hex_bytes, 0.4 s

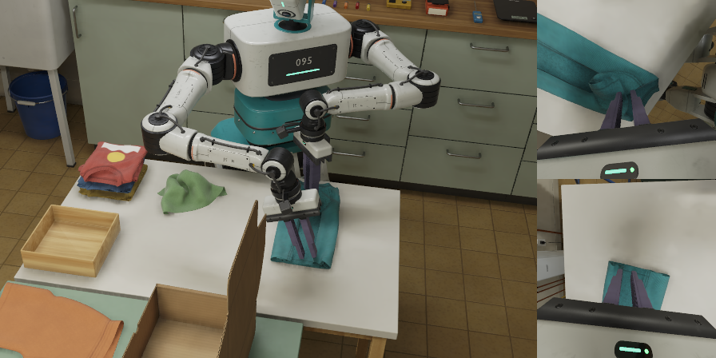R 135 1152 1275, 32 94 -8, -93 33 15, 20. L 157 1149 1534, 5 100 -1, -43 3 90, 20. Base. Camera 1184, 2 59 81, 100 -3 0

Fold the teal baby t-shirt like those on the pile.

7FF8607EA70D8127FED8D80084F7F6800800800D8C800800800
